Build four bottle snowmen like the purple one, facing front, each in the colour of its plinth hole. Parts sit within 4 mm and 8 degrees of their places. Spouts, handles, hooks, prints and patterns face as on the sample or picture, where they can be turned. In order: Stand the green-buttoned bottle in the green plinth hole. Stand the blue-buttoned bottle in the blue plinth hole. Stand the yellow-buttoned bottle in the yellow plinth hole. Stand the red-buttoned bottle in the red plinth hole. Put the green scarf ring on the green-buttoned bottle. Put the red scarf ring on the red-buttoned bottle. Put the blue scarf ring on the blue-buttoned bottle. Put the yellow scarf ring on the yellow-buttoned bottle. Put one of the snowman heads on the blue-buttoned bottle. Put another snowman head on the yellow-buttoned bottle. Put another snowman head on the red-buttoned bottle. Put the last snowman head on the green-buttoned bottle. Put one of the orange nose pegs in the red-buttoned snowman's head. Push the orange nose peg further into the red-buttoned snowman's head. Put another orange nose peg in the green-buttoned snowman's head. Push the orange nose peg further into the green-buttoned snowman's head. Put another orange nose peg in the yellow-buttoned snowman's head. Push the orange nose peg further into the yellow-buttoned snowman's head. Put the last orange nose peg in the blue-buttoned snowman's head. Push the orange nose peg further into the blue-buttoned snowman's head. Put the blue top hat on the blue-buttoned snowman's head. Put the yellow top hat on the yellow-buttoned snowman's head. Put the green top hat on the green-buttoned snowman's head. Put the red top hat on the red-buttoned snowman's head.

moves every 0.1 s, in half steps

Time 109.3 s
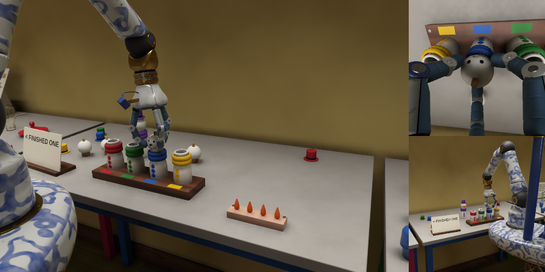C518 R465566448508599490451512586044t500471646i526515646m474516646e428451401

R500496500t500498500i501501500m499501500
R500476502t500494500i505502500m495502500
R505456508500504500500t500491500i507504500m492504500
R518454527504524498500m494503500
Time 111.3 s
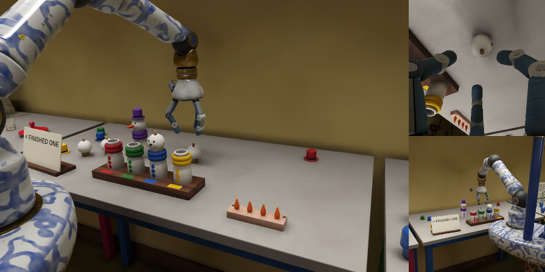C518 R486569481500600499600500507062t500461646i534519646m466520646e435474427

R507536510502516500500
R502520502
hold
hold
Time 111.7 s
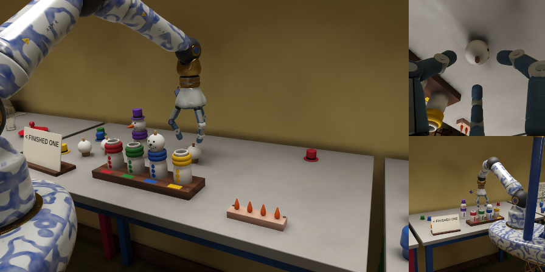C518 R487574482500600500600500499062t500461646i534519646m466520646e436477429

hold
R498504502502516502500
R496508502502536504500
R496510500502552506500e491510511
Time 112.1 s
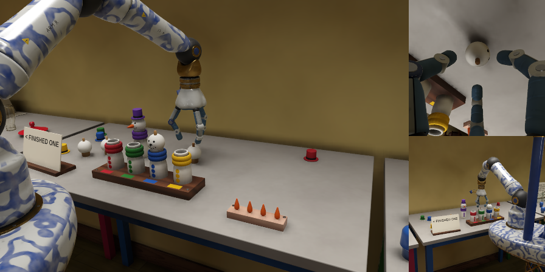C518 R487575483498600501599502487062t500461646i534519646m466520646e436478429

R498510500502564506500
R500510500503572508500
R502510498501574508500
R502510498501572510500
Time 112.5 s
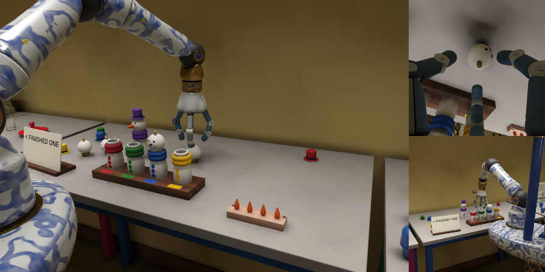C518 R486577483494600504579507439062t500461646i534519646m466520646e435480432

R500514500501566510500
R500526500499548508500
R500536500498528504500
R500538500
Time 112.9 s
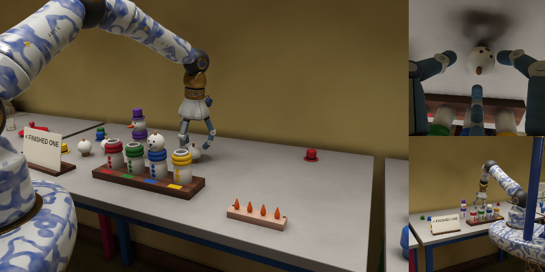C518 R486583483490599506550510414062t500461646i534519646m466520646e436484433

R500532498
R500518500
hold
hold
